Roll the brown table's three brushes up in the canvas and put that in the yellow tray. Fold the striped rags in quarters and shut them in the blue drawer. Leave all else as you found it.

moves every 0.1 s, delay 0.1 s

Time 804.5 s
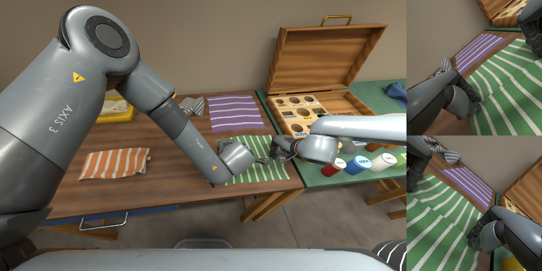C552 R574637333500600499492501600000t515537624i524548624m506549624r487548621e622529263 L525638329500600500508500400000t516463623i524450625m506451624r487453621e462527312 E500552

R502490500497500499500 L499488500497500500500
R501485499497499499500 L499483498496500500500e493485497
R501482499497499499500 L498481497496499500500e493484496
R502482499496500500500 L498483497496499500500e493486496
R502487499497500500500 L499487499497500500500
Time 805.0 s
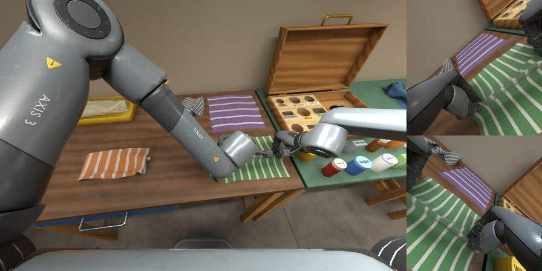C552 R574628332500600493491507599000t515537624i524548624m506550624r487547621e623526258 L524629328501600493509493401000t516463623i524450625m506451624r487453621e458520310 E500552

R502491500498500500500e503503491 L499491500498500500500
L499495500
R502499500
hold
L499501500
hold
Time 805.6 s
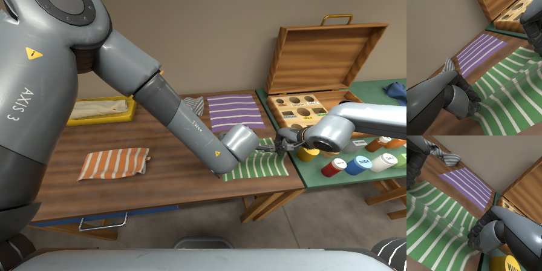C552 R574627332500600491491509599000t515537624i524548624m506550624r487547621e623527256 L524627327501600491509491401000t516463623i524450625m506451624r487453621e457518309 E500552

R501499500 L499500500
R501493499497499499500 L499494498497500500500
R500486498494499498500 L498487497494500500500
R500479496492500498500 L498481494492499499500
R501475494490500498500 L498477491490499499500
R501475491489499499500 L499476489488499499500
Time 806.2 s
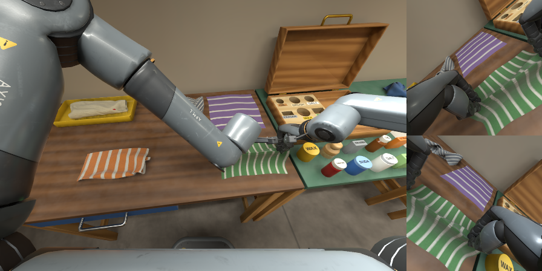C552 R574619329502598480491520598000t515538624i524548624m506550624r487547621e623526253 L524619324503598480510480403000t516463623i524450625m506451624r487453621e451514308 E500552

R502476489488499499500 L500477488488500499500e487488494
R503477487487500498500 L501478485487500499500
R503477484486500498500 L501478483486500499500
R503480481486500498500 L501481481486500499500
R503485479486500498500 L501485479486500499500
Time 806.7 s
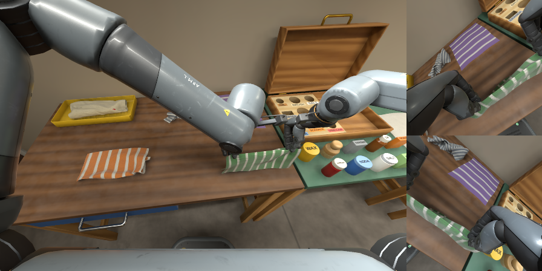C552 R574606321504590457491543590000t516538624i524549624m506550624r487547621e623525251 L525607315505590457510457410000t516463623i524450625m506451624r487453621e444510306 E500552

R503491478487500498500 L501492478487500499500
R504497477488500499500 L501499477488501499500
R504501475488500499500 L502502475488501499500e499505503
R504502474489499498500 L502503474489500500500e501505503
R504502478492499499500 L501503478492500500500
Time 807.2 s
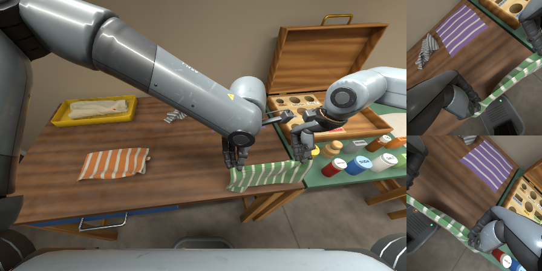C552 R576605307507579439492561579000t515539624i524549624m506550624r487547621e624526249 L527605302507579439508438422000t516463623i524450625m506451624r487453621e442513307 E500552

R503502484494500499500 L500503484495500500500
R502501492 L500502491497500500500
L499501497
hold
R501500499
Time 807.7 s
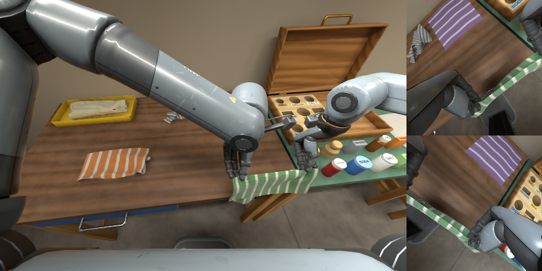C552 R576605303507576435492565575000t516539624i524549625m506550624r487547621e624526248 L527605298507576435508435425000t516463623i524450625m506451624r487453621e442514308 E500552

R501500499
hold
hold
hold
hold
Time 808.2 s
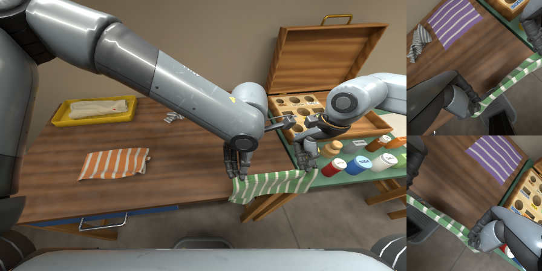C552 R576605303507576435492565575000t516539624i524549625m506550624r487547621e624526248 L527605298507576435508435425000t516463623i524450625m506451624r487453621e442514308 E500552

hold
hold
hold
hold
hold
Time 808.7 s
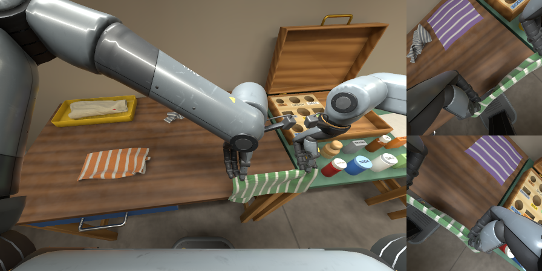C552 R576605303507576435492565575000t516539624i524549625m506550624r487547621e624526248 L527605298507576435508435425000t516463623i524450625m506451624r487453621e442514308 E500552

hold
hold
hold
hold
hold
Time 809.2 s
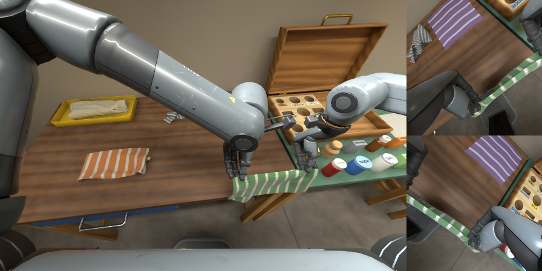C552 R576605303507576435492565575000t516539624i524549625m506550624r487547621e624526248 L527605298507576435508435425000t516463623i524450625m506451624r487453621e442514308 E500552

hold
hold
hold
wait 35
R501505502 L498506502
R500511506501499500500 L498512506501501500500
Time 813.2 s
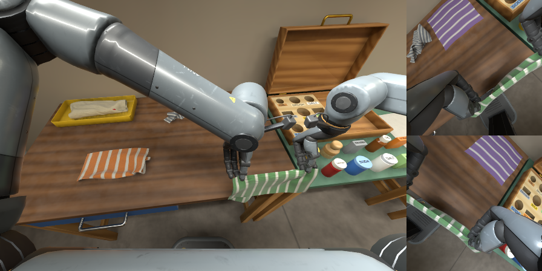C552 R576606303507576435492565575000t516539624i524549625m506550624r487547621e624526249 L527606298507576435508435425000t516463623i524450625m506451624r487453621e443514309 E500552

R500514511502499501500 L498515511502501500500
R499514516503500501500 L497514516503500501500
R498512520503500500500 L496512520503500501500
R498509523503500500500e494496522 L496511523503500501500
R498509523504500500500 L496511523503500500500
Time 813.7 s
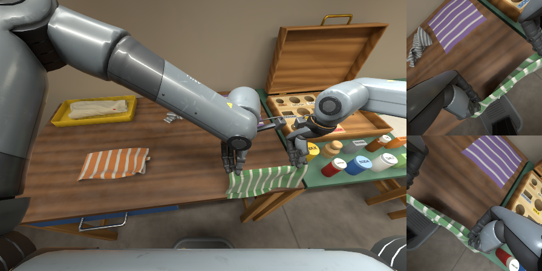C552 R575613312506578438492562578000t515539624i524549625m506550624r487547621e622525258 L526613307506578438508438422000t516463623i524450625m506451624r487453621e443518310 E500552

R498510523504499500500 L496512522504500500500
R498513521503499500500 L496513521504500501500e504504502
R499515520503500501500 L497515520503500501500e505505502
R499516519504500501500 L497516520503500500500
R499516518504500500500 L497517519504500500500
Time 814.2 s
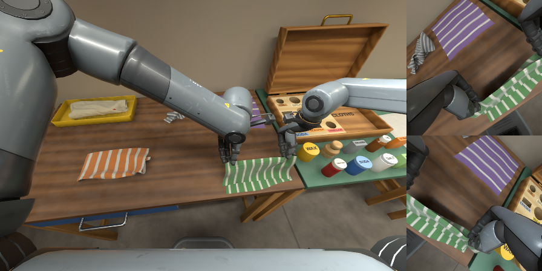C552 R574620324506582443491557581000t515539624i524549624m506550624r487547621e619526268 L525620318506582443508442419000t516463623i524450625m506451624r487453621e445521311 E500552

R498515519504500500500 L497517519504500501500
R498515519504500500500 L497517519504500501500
R499516519504499500500 L497517519504500500500
R499516519504499501500 L497516519504500500500
R498515519503500501500e492504516 L497515520
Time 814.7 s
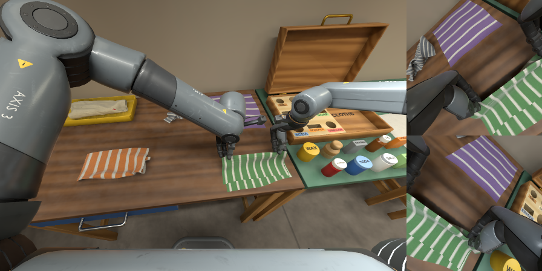C552 R573629334505585448491552585000t515539624i524549624m506550624r487547621e616529277 L524629329506585448509448415000t516463623i524450625m506451624r487453621e447527313 E500552

R498513519503500500500 L497514520502500501500
R498509517 L497510517
R499506512 L497507512501500500500
R500502506 L498503506
L499501501501500500500
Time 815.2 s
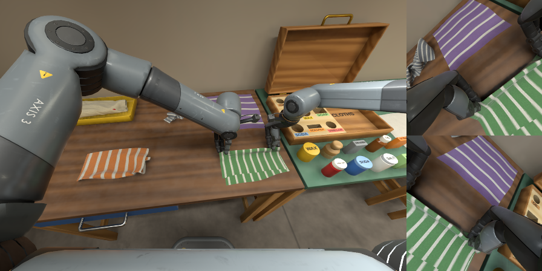C552 R572633341505587450491550586000t515539624i524549624m506550624r487547621e612531283 L523633336505586450509449414000t516463623i524450625m506451624r487453621e448531314 E500552

hold
hold
R501497497 L500497497
R502493494499500500500 L500493493499500500500e500491498
R502488490 L500488489e499490498
